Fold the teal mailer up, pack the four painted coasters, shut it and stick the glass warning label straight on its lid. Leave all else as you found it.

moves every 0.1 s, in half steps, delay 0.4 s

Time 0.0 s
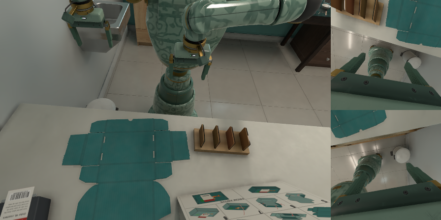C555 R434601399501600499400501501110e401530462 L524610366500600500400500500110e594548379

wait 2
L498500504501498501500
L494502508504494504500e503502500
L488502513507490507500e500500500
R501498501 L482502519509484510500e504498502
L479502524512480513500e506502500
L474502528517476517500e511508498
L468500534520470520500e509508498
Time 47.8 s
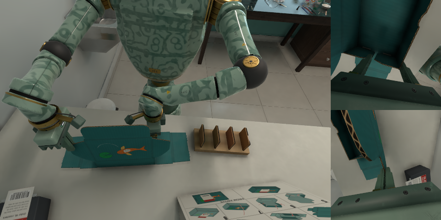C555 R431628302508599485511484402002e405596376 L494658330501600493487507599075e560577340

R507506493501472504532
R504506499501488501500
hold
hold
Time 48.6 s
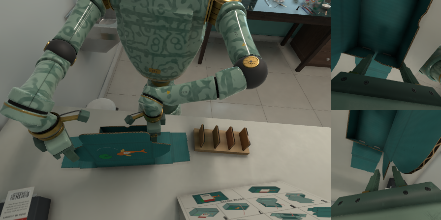C555 R433628297507599489562487423034e413592372 L494658330501600493487507599075e560577340

R424518522499574487494
R437532529499578487500
R452540527499580487495
R463542525499578487500
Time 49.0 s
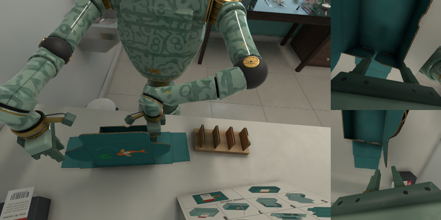C555 R423625296508599487538485409031e410590372 L494658330501600493487507599075e560577340

R469544525501580486495
R472546522501580486500
R473548521499578487495e485538535
R475552520499580487500
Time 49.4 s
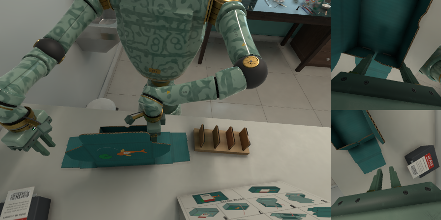C555 R411632302509598481481483403020e398597381 L494658330501600493487507599075e560577340

R478558517501580486497
R478566514501580486500
R481572514499576487495
R487572509498558491500
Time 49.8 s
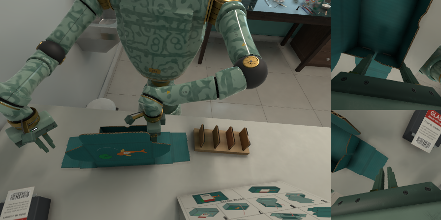C555 R404642307507597477428489431010e392605389 L494658330501600493487507599075e560577340

R493566504498538494500
R497540500500518497500
R499514501
R500500500500500500500
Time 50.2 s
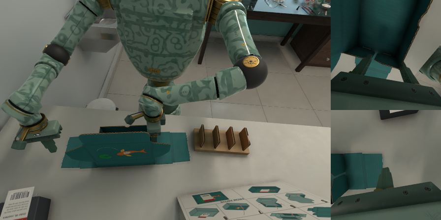C555 R400657310503597475402498481000e392612395 L494658330501600493487507599075e560577340

hold
hold
hold
hold
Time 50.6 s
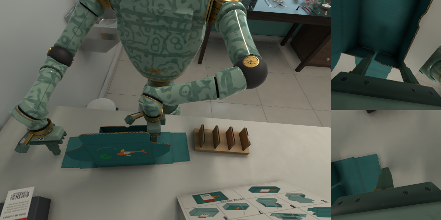C555 R399664311502597474400500493000e393615397 L494658330501600493487507599075e560577340

hold
hold
R501498501
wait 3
R505516493
R511530488500498500500
R510528491
R509516495
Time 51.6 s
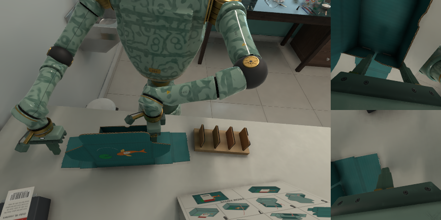C555 R399663311502597474400500493000e393616397 L494658330501600493487507599075e560577340

R507506499
R508498501
R508488501
R510476499
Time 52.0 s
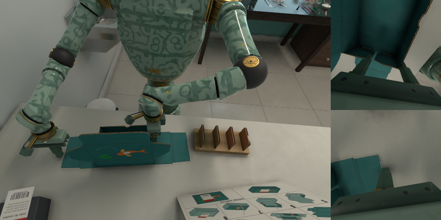C555 R401668309502597474400500492000e395616396 L494658330501600493487507599075e560577340

R513468499
R516464500
R521462500
R527462500
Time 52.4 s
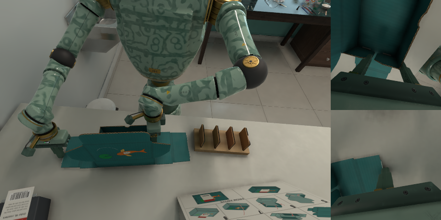C555 R401668309501597474400499493000e395617396 L494658330501600493487507599075e560577340

R531468499
R528474499
R514478498
R493490498
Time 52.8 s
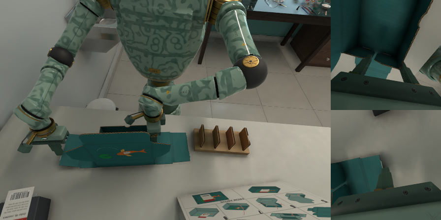C555 R403660310501597474400499493000e394615396 L494658330501600493487507599075e560577340

R468528497
R453564496
R463570498
R489556499
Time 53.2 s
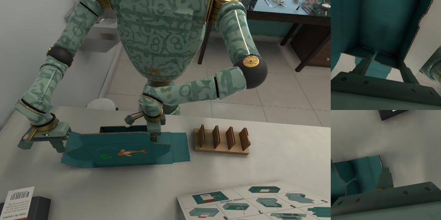C555 R407654310501597474400499492000e394614395 L494658330501600493487507599075e560577340

R506532500
R513512499
R511502501
R513496499
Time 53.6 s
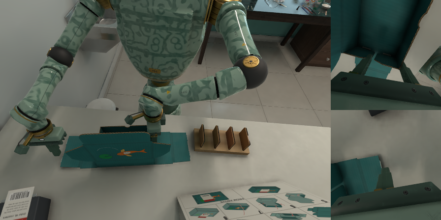C555 R400664309502597474400500492000e394615396 L494658330501600493487507599075e560577340

R514480501
R517462501
R527446500
R540434500499498499500
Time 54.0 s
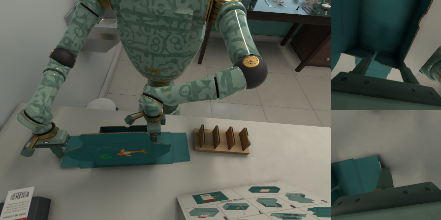C555 R401668309502597474400500493000e396617396 L494658330501600493487507599075e560577340

R552428502490498498500
R562428504482500497500
R573434504478500496500
R581444503473500497500
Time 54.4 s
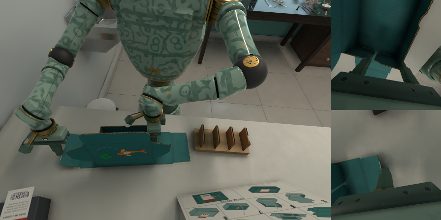C555 R404661310501597474400499493000e395615396 L494658330501600493487507599075e560577340

R590460505472498495500
R592476507472498495500
R578492506473498497500
R559504506475500498524
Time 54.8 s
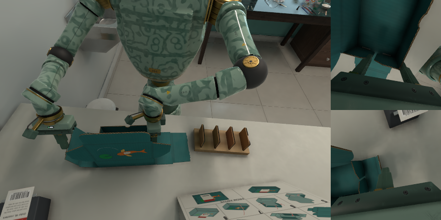C555 R416645310502593463400499493000e393616397 L494658330501600493487507599075e560577340

R539516505485500498500
R527526503493498498540
R514534501499498499540
R506534500501500499535
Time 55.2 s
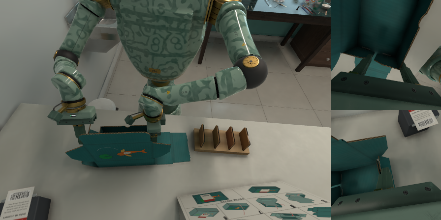C555 R433639312504583444400500493000e397621400 L494658330501600493487507599075e560577340

R503522500
R501510501
hold
hold
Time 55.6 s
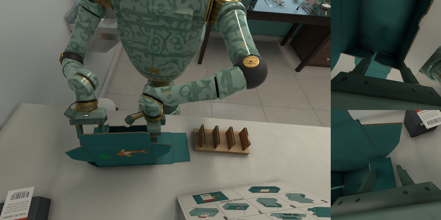C555 R439644312505578438400500493064e399626404 L494658330501600493487507599075e560577340

R504512499
R508522501
R511526501
R511528501501498501492
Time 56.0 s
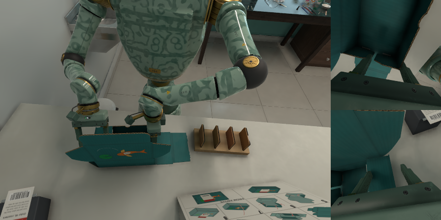C555 R439647313505579438400501493080e399626405 L494658330501600493487507599075e560577340

R511534501501498501500
R510538499501500501480
R508534501
R500534500501500501482
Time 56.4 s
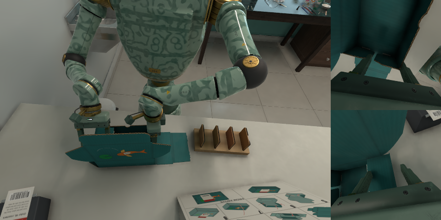C555 R440650313505578438400501493079e400627405 L494658330501600493487507599075e560577340

R497532500
R497524500500500503491
R493518498499500511500
R493516498500498518494
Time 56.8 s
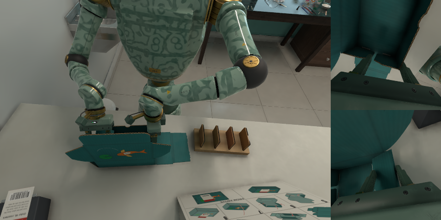C555 R443655313505578438400501493055e402629406 L494658330501600493487507599075e560578340

R490514498500500524495
R493514498498500525490
R495510497499500517490
R499506499501500507478
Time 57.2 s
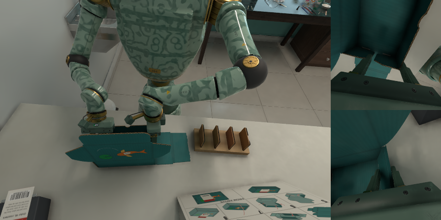C555 R442660313502578438400497493031e402630408 L494658330501600493487507599075e560578340

hold
R503504500500500500500
R503504500501500492500
R503504500503502482500
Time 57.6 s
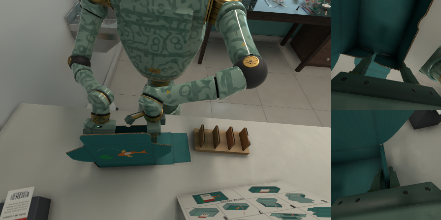C555 R440662312490577437402482493018e404631406 L494658330501600493487507599076e560577340

R500506500503502479500
R500506500501502483500
R499508499501502492500
R497510500
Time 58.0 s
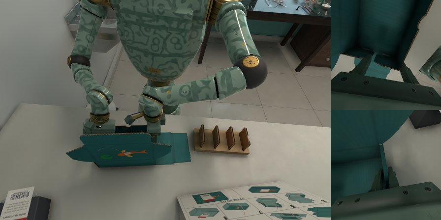C555 R440662313495578437401487492014e403630407 L494658330501600493487507599076e560578340

R497516500
R497520500
hold
hold
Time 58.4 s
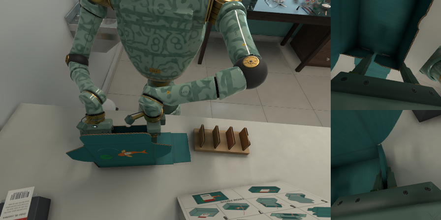C555 R440662313505579438400500493009e401630408 L494658330501600493487507599076e560578340

R497522500501498501508
R497524500
R499526499500498500508
R499520499500500500500
R499522499
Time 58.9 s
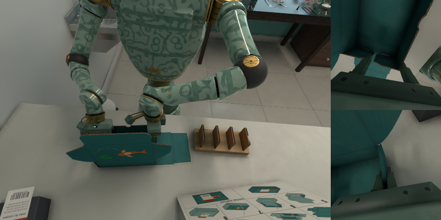C555 R440662313505578438400500493009e402630409 L494658330500600493487507599075e560578340

R499526499
R499528499
R499530499
R499530499
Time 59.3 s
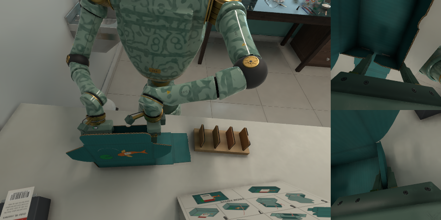C555 R440664313504579439400500493010e402630409 L494658330501600493487507599075e560578340

hold
hold
R497512497494498500490 L501486499504500499503
R497500497 L503464503
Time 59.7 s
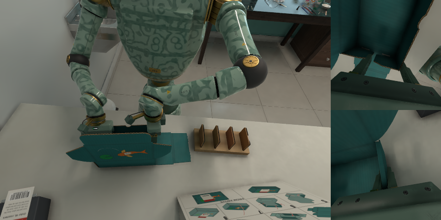C555 R440665313504580440400500493010e402630408 L494658330500600493487507599075e560578340

R499496496 L500452518
R497496500494500500500 L503456540501496501490
R482498516496504501500 L520462541498478504500
R464500532499506501500 L540468526495460507482
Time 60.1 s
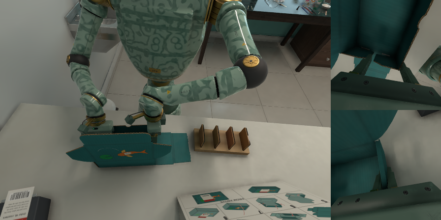C555 R440665313504580441400500493009e402631408 L494658330501600494487506599075e560577340

R448500544499510501500 L555480499494444508500
R440498550499514501500 L564494475494434511485
R449498545499510501500 L562508464492430512500
R463500533499508501510e468490534 L556518461492428512485
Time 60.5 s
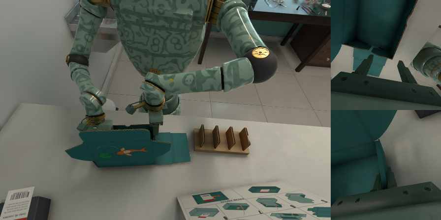C555 R439665314504579439400501494009e401631410 L496648336500600494480506598069e564570340

R479502519500504503507e482494516 L550528463494428511500
R490508506 L546536462492430512486
R497514500500500500500 L540548464491430511500
R499518501 L533558471491432511492
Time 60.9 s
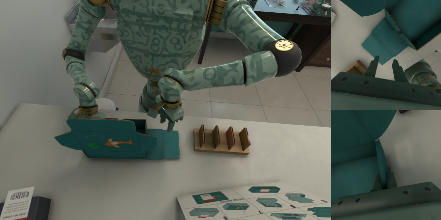C555 R428664323500579438400501501009e393630421 L508646333496599487438508578038e578567343

R499520501 L521562479492442509500
L511558485495458507500
L503536492498476504500
hold
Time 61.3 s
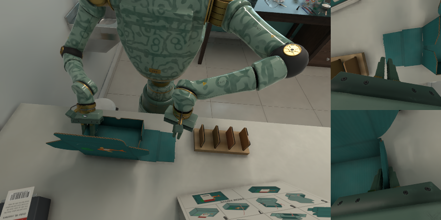C555 R426664325498579439400500503017e391629422 L518654325497598479407505536008e585571345

L499500501499500501500
hold
hold
hold
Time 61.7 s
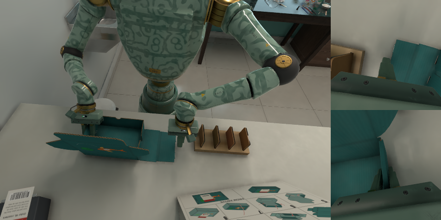C555 R425665326498580440400500503017e391630422 L522665322499597475400500503000e585579346

hold
hold
hold
hold
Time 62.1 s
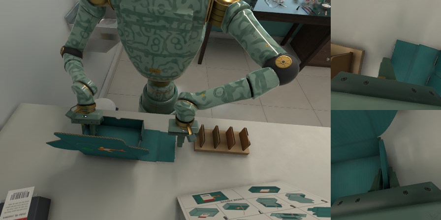C555 R425665326498580440400500503017e391630422 L522665322499597474400500503000e585579346

hold
L499498477500506500500
L498498459500510500500
L499498469500508500500
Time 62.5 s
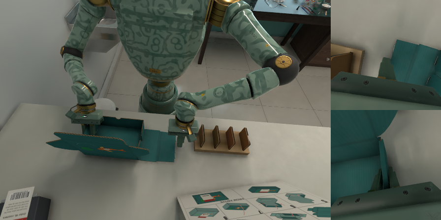C555 R425665326498580440400500503017e391630422 L522665322499597474400500503000e585579346

L498500489
hold
hold
hold
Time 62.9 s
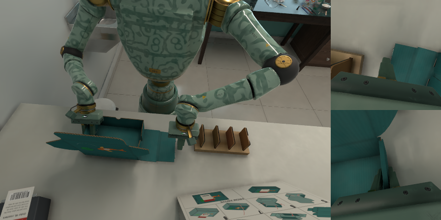C555 R425665326498580440400500503017e391630422 L522665318498597474400500507000e585579346

L500500500
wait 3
L493520501
L487536501e479516494
L489532502
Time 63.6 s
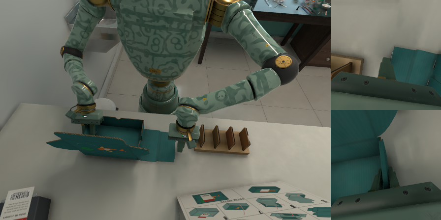C555 R425665326498580440400500503017e391630422 L522665317497597474400500508000e585579346

L492514499
L493506501
L489504502
L487494501
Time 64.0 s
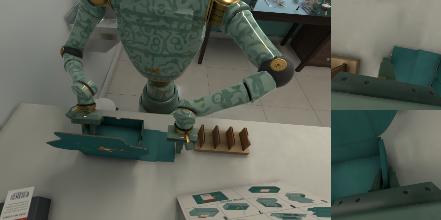C555 R425665326498580440400500503017e391629422 L520670317497597474400500508000e583581345

L490480501
L489466499
L483462502
L479462503
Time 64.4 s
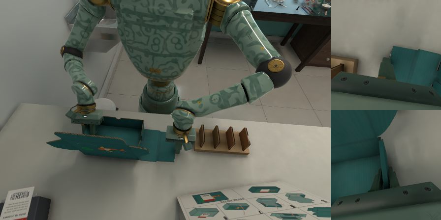C555 R426665326498580440400500503017e391629422 L519670317498597474400500508000e581581345

L474462504
L469466504
L469470504
L486478502
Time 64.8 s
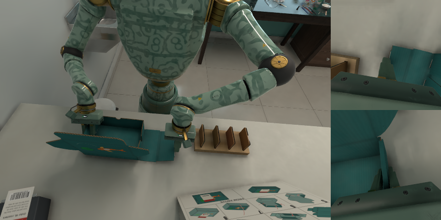C555 R425665326498580440400500503017e391629422 L518664317498596474400500508000e581578344

L507490499
L533528498
L547562496
L534568496
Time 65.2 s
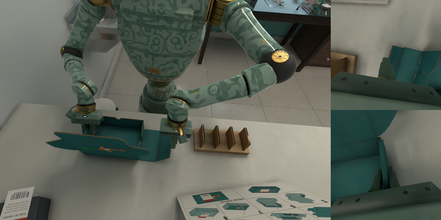C555 R425665326498580440400500503017e391629422 L513657317498596474400500508000e579574343

L510556499
L492532499
L484512500
L484502500
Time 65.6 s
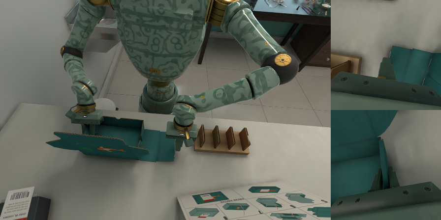C555 R425665326498580440400500503017e391629422 L521665317498597474400500508000e583577345

L487498501
L487480501
L484460500e495470494
L476442500
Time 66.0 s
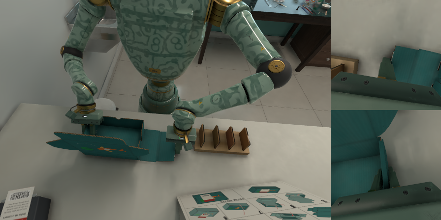C555 R425665326498580440400500503017e391629422 L520670317498597474400500508000e582582345

L464432502
L451426506492500499500
L440426505482500500500
L427432508476500503500
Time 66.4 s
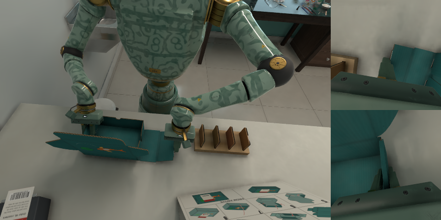C555 R425665326498580440400500503017e391629422 L518665317498596474400500508000e581579345

L419442508473500503500
L410458510471500504500
L409474512471500504500
L423490510473500503500
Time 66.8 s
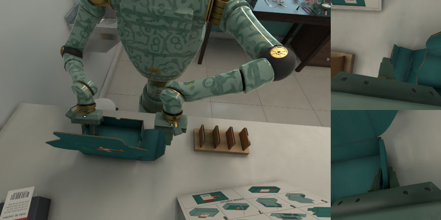C555 R425665326498580440400500503017e391629422 L507650318497594465400500508000e575571342

L442502506474500501524
L461516505483502502500
L474528504494502502540
L487534501500500500540
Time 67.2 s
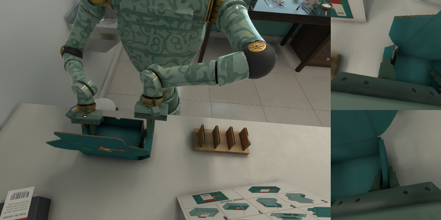C555 R425665326498580440400500503017e391629422 L489642320495584446400500508000e559567340

L496534501503500500529
L499522501
L500508500
hold
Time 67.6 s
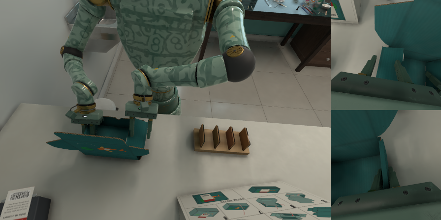C555 R425665326498580440400500503017e391629422 L482645321495578438400500508063e548571340

hold
L494512500e490502501
L490522501
L487526501
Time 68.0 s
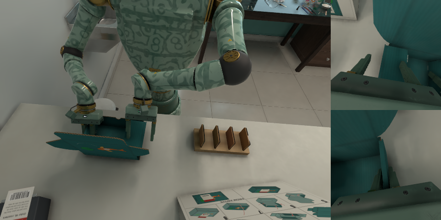C555 R425665326498580440400500503017e391629422 L482649321495579439400499508080e547574340

L490528501499500499492
L490530501
L492530499501500499481
L494528500
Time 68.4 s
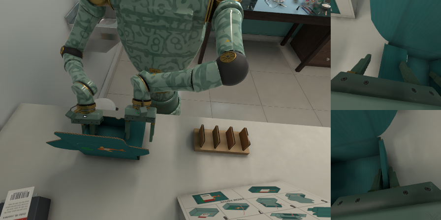C555 R425665326498580440400500503017e391629422 L480652321494579439400499508080e545575340

L497526500500500500483
L501522499
L504520499500500497491
L509518498501500489500
